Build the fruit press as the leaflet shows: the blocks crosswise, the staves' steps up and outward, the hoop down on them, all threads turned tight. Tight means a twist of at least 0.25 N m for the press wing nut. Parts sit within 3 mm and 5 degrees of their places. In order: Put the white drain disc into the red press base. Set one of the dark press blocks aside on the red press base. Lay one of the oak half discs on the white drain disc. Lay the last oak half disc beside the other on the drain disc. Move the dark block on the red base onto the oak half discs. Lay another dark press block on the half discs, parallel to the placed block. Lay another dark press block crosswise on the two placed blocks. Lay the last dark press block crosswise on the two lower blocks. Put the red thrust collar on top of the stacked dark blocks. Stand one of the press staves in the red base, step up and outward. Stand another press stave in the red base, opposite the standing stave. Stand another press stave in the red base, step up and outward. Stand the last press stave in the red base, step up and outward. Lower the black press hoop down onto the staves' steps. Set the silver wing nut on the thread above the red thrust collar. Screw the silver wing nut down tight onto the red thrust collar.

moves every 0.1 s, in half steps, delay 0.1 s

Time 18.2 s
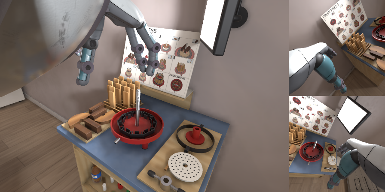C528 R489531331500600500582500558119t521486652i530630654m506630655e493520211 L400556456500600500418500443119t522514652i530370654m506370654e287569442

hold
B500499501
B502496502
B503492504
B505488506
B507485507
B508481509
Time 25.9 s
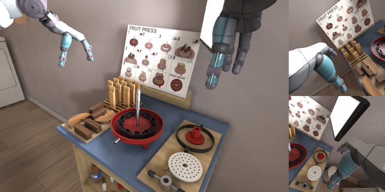C528 R546531337500600500562500579119t521486652i530630654m506630655e577476210 L426556432500600500438499422119t522514652i530370654m506370654e304515366

hold
hold
hold
hold
L500498500
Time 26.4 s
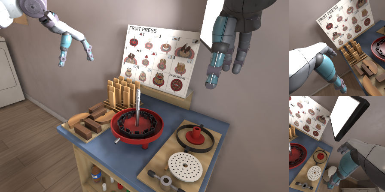C528 R546531337500600500562500579119t521486652i530630654m506630655e577475209 L426556432500600500438499422119t522514652i530370654m506370654e304515366

Rm500499500
Ri497500500m500482500
Ri494500500m500450485
Ri493500499m502434457
Ri495500499m503448443
Rm503476457
hold
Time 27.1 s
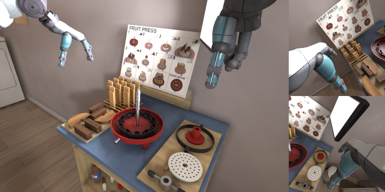C528 R546531337500600500562500579086t521486652i522629653m508557605e577475209 L426556432500600500438500422119t522514652i530370654m506370654e304515366

Rm500499494
hold
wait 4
R500500500
R496504499500500503500
R490508499500500508500
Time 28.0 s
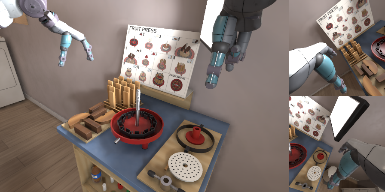C528 R546531337499600500562501579085t521486652i522629653m508555593e577475209 L426556432500600500438500422119t522514652i530370654m506370654e304515366

R483512498499502513500
R479516497499502516500e500502497
R471520496499502518500e500502497
R464522495500502524500e500504494
R457526493498504528500e501510496
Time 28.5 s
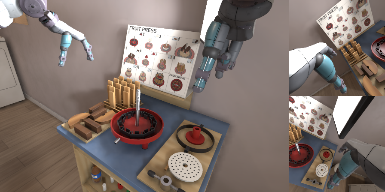C528 R537536336480598500562513577085t521486652i522629653m508555593e577477209 L426556432500600500438500422119t522514652i530370654m506370654e304515366

R454524494497506533500e501512496
R449524494497508538500e501514493
R444520493498510541500e501514490
R439520490496512543500e501516490
R435516492495514547500e502518491
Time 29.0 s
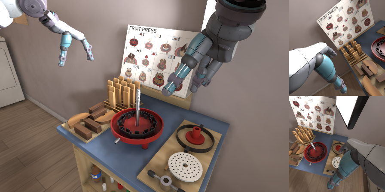C528 R522542334450587500560535572085t521486652i522629653m508555593e577480207 L426556432500600500438499422119t522514652i530370654m506370654e304515366

R435506494495516553500e501516490
R435502494493520556500e501520487
R438492497491524557500e501518484
R439486498489528560500e501520487
R443482503486532563500e502522483
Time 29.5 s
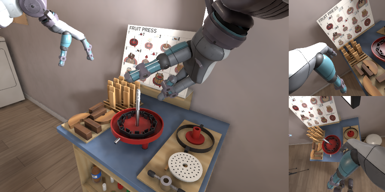C528 R501539334412546512545571554085t521486652i522629653m508555593e578485205 L426556432500600500438499422119t522514652i530370654m506370654e304515366

R451472506483536566500e499520486
R458468510480538569500e499518483
R468468514476540570500e499520483
R481466518472542572500e499522483
R492468520468544574500e499522483
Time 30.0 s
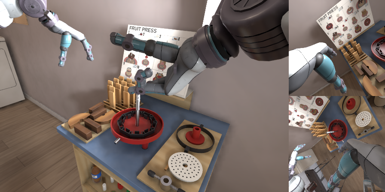C528 R492529338408497539509596528085t521486652i522629653m508555593e577490201 L426556432500600500438500422119t522514652i530370654m506370654e304515366

R502474521464544572500e499520483
R514478523461546573500e498520482
R524488524459546574500e498522479
R534502523457546574500e498522482
R541512521454544574500e498520482
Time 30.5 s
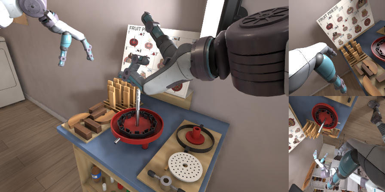C528 R499523346449468580449586501085t521486652i522629653m508555593e577495196 L426556432500600500438500422119t522514652i530370654m506370654e304515366

R545524516452544576500e496520480
R549534512452544573500
R547548505451544572500
R544556499448542572500
R541564491448540572500
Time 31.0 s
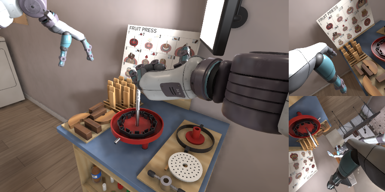C528 R514535350503495600405532504085t521486652i522629653m508555593e576500191 L426556432500600500438500422119t522514652i530370654m506370654e304515366

R536570484449540570500
R527576476449540567500
R520578469449538565500
R514578464450538563500e495510485
R505576459450536560500e495514485
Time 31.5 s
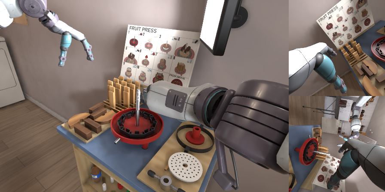C528 R522558342524551583410480539085t521486652i522629653m508555593e575503187 L426556432500600500438500422119t522514652i530370654m506370654e304515366

R496572453452534559500e497512486
R491568451453534557500
R485562448454532553500
R479556449455530549500
R476550449458528546500
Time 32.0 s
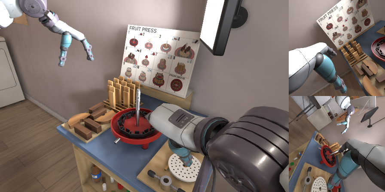C528 R517580325504591542447466578085t521486652i522629653m508555593e574505183 L426556432500600500438500422119t522514652i530370654m506370654e304515366

R475544450461526543500
R474538452462524539500
R474532454465522536500
R474526457467520533500e494510489
R476522461470518527500
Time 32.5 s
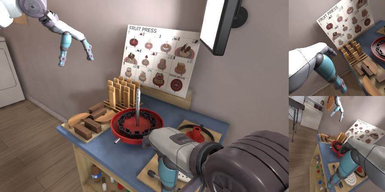C528 R510588312479597515474480594085t521486652i522629653m508555593e573507180 L426556432500600500438500422119t522514652i530370654m506370654e304515366

R477518466473516524500
R479514470477514522500
R483510474481510518500
R486506479485508513500
R489504485488506510500
